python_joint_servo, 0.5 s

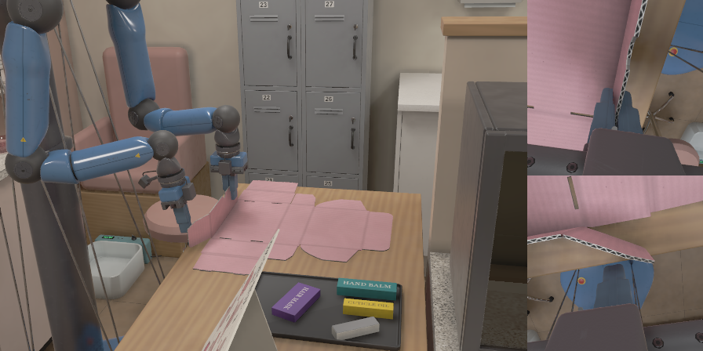R joints -22 -19 118 -4 -90 23, 339 -126 42, 18 0 -98, -2 -100 0, 0. L joints -22 -1 103 0 -102 -69, 400 83 47, 0 0 -100, -100 2 0, 7. Torso joints 818. Base. Camera 857 -1396 730, -22 90 -38, 97 22 -3
right.servo_j([-0.387, -0.325, 2.059, -0.069, -1.569, 0.397])
right.gripper.move(0.000)
left.servo_j([-0.392, -0.018, 1.803, -0.002, -1.786, -1.200])
left.gripper.move(0.007)
torso.move(0.818)
base.move(0.000, 0.000, 0.000)

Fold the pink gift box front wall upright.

right.servo_j([-0.387, -0.313, 2.053, -0.069, -1.577, 0.397])
left.servo_j([-0.390, -0.018, 1.773, 0.002, -1.766, -1.200])
left.gripper.move(0.000)
torso.move(0.817)
